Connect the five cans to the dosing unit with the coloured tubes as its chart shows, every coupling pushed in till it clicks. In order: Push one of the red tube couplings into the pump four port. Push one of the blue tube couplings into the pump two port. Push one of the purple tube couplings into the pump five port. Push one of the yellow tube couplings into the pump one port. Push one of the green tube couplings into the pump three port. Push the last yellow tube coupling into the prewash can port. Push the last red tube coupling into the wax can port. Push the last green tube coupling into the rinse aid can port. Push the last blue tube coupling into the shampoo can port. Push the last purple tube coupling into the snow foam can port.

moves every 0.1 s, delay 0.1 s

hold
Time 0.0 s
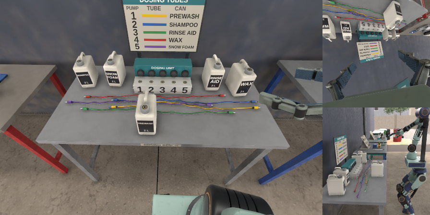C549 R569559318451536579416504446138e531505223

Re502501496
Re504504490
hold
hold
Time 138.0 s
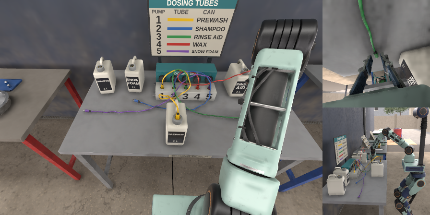C549 R636659374556583506489500599030e558537323

R501505500
hold
hold
R500500500500500500470
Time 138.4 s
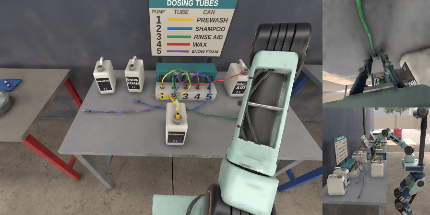C549 R637662374556583507488500599030e558539324

hold
hold
hold
hold
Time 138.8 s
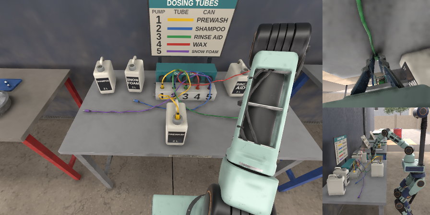C549 R637662374556583507488500599014e558539324

hold
hold
hold
R495485499
R491470499500502501500
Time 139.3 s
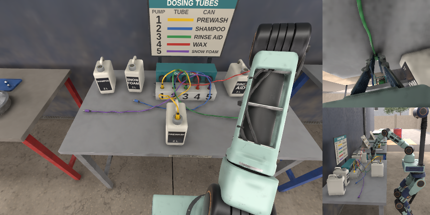C549 R636661374556583506488500599014e558539324

R490462502500508504500
R492465505499514508500
R495471507499516510500
R496475507500516511500
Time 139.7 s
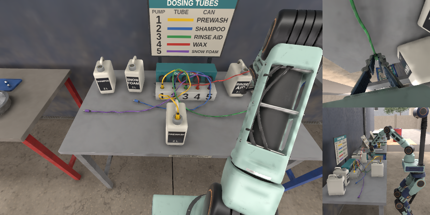C549 R632646375550587499502500600014e559531317

R497479506502516512500
R498480506502515512500
R498480507503515511500
R498480507503516511500
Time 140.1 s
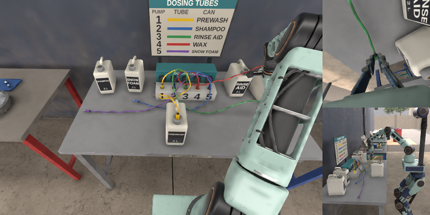C549 R631636379531595491528500596014e568534315

R498480507504516511500
R499481506505515510500
R498482506505515510500
R498482505506516510500
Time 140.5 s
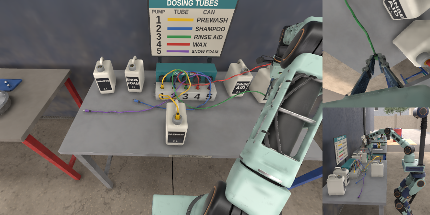C549 R630628381516598492547500588014e572536315

R498482505506516510500
R498482505506516509500
R498483506507516508500
R498483506508516507500
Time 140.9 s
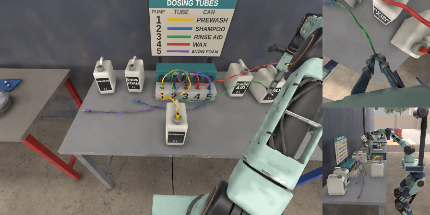C549 R629620384501600499567500574014e577539314

R498483505508516507500
R497484505508516506500
R497485505508516506500
R496484505508517506500
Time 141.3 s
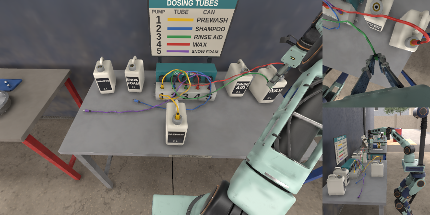C549 R628613386493599511583500556014e579536309

R496485505508516505500
R496486505509516504500
R495486505509516503500
R494486506509517503500
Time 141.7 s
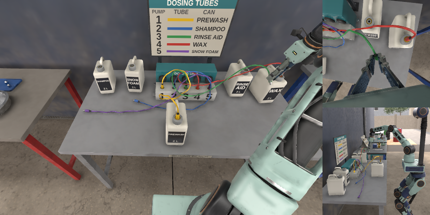C549 R626607389491596526594500534014e578529304

R494487507509517502500
R494488507509517502500
R493488507509517501500
R493489508509517500500
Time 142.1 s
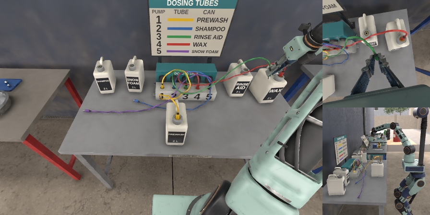C549 R623601392498591542600500505014e570519296

R493490508508517500500
R492491510508517500500
R491492511509516499500
R489494513510515498500
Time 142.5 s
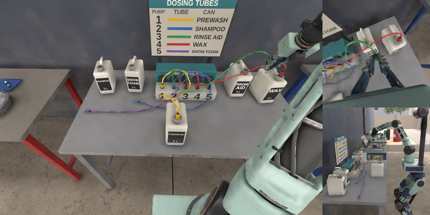C549 R620597396509586551598500482014e564514293

R487497517512514497500
R484501521514513495500
R484507525515510494500
R485511528516506494500
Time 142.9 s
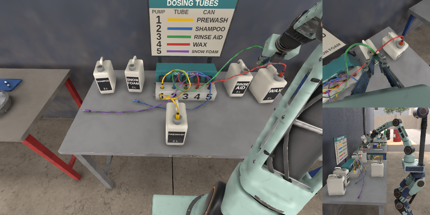C549 R615597403525574562593500462014e555510291

R491518530515505494500
R497522530513504494500
R501522526508502496500
R505517517
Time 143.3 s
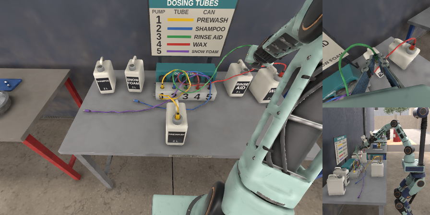C549 R612605416536559573590500456014e556513297

R504509509
hold
hold
hold
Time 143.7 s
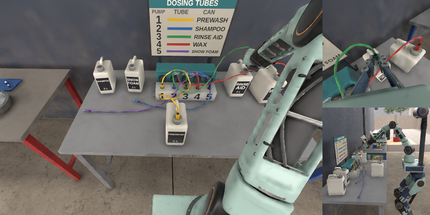C549 R613609419536557574590500456014e559517301

hold
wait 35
R499507500502500500500
R498514500
R499514499502500500500
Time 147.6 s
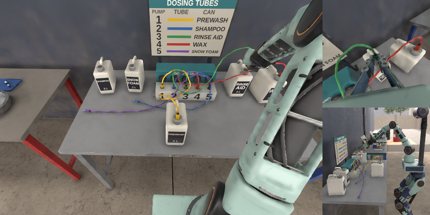C549 R613609419536557574590500456014e560518302

R500508500
R500507499
R500509500
R499511500
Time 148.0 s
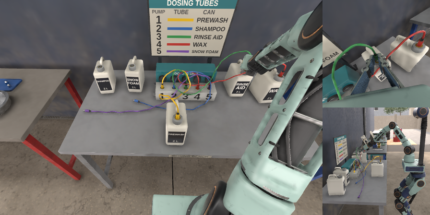C549 R613614419537555575590501456014e563520302

R499515499
R499519499
R499519498
R499519499
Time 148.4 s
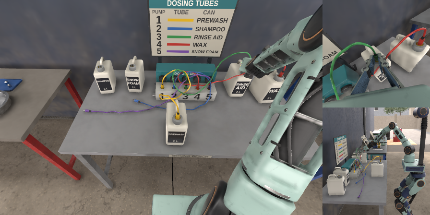C549 R613616419538552576590501455014e566521304

R499516499
R499509499
R499504499
R500501500
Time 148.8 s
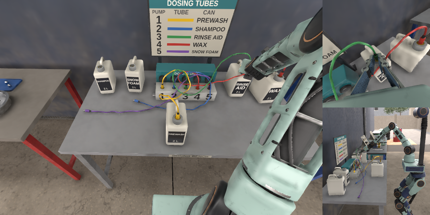C549 R613617419537553576590501455014e566522304

R500498500
hold
hold
R500498500500500500516
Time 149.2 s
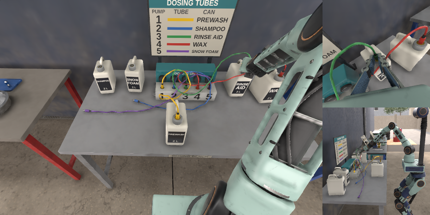C549 R613617419536556575590501456014e564521303

hold
hold
hold
R499499498
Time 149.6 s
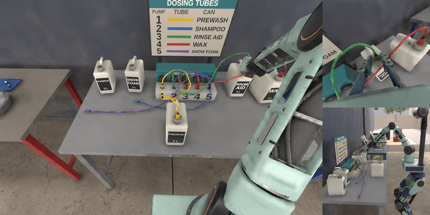C549 R613617419536556575590501456030e564521303

R494492488
R488483476
R480475467498499500500
R473474463496498502500
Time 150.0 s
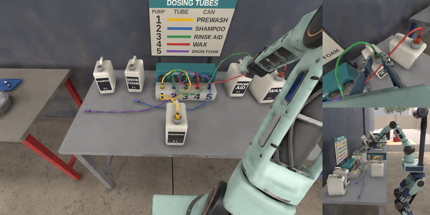C549 R609612412536556575590501456030e559513295

R467475463493496503500
R464476464490494504500
R459479470488493505500
R456482474486493506500
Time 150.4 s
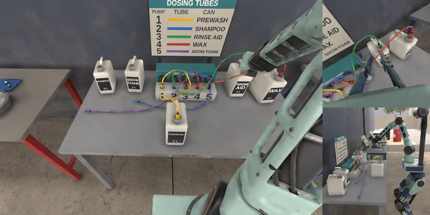C549 R597602398530563571592501461030e549505282

R450486481485494506500
R448489486484497506500
R447492492484503506500
R447493496485509505500
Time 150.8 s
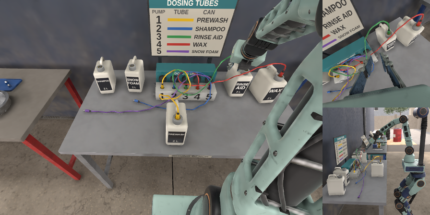C549 R576595390519579559595501468030e536501274

R451495498487513505500
R454496500488515505500
R455498502489515506500
R454499503489515507500
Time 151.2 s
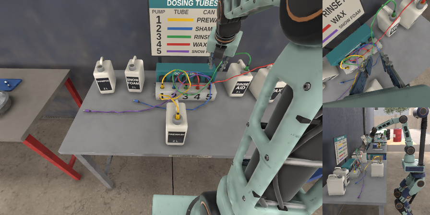C549 R555593388521590539588501452030e531502278

R456500503490515507500
R457500503491515508500
R456500504491515509500
R456501504491515509500
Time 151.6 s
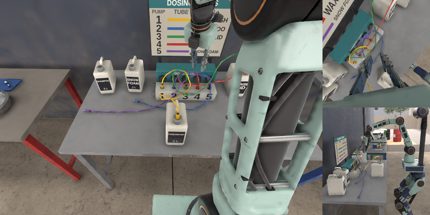C549 R536592389518596520574500433030e526506288

R457503504492514509500
R457503504492515510500
R458504504493515511500
R458506505494514511500
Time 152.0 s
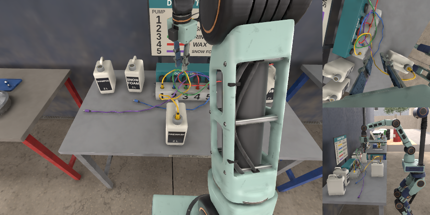C549 R517593391507600505557500418030e521512300

R458508505494514512500
R459510505495515512500
R461513506496515512500
R461516507497515512500
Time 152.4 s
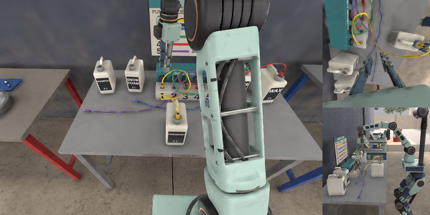C549 R499596393491600496538500407030e518519309

R464521509497515512500
R466525509498515513500
R470529510499515513500
R474533510499515513500
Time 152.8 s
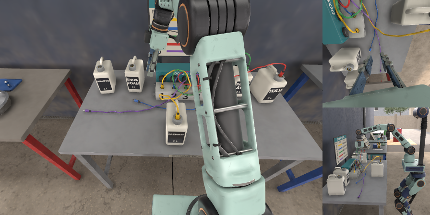C549 R482605397473596495516500401030e516523314

R479538508500515513500
R486542507501515513500
R495544505502515512500
R502549504502515511500
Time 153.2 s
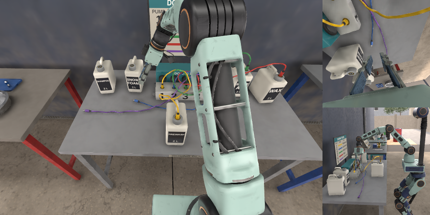C549 R473620400455589502494499400030e518526317

R503551502502513508500
R501548502502510505500
R497541501502506503500
R496530502501503502500
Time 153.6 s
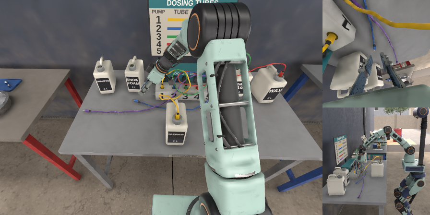C549 R473641402446583513475499403030e523531322

R498515501
R500505500
R500500499
hold
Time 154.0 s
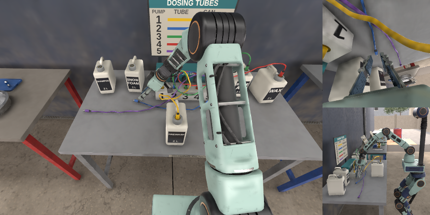C549 R472650402445582516472499404030e524534325

R500500499
R500500491
R500500482500499500500
R499499479
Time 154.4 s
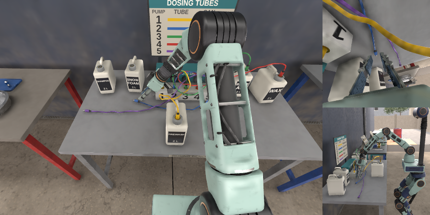C549 R472650401445582516472500404030e524533325

R499500482500500500500
R500500490
R500501496
hold
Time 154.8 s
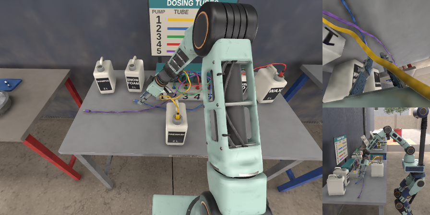C549 R472650394445582516472500404030e526530322

hold
R496502508500502499500
R491506515500503499500
R488508518500504499500
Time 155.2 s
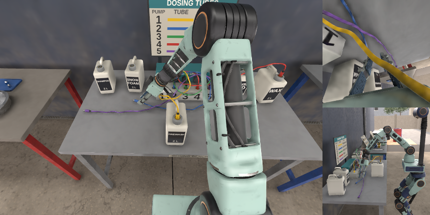C549 R471650395445582516471500404030e524530322

R489509518500505499500
R490509516500505500500
R490513514500505500500
R492516509
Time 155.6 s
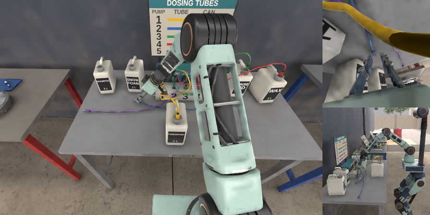C549 R466654402447583519466500406030e520536326

R493517504
R496514502
R498510502
R499505500
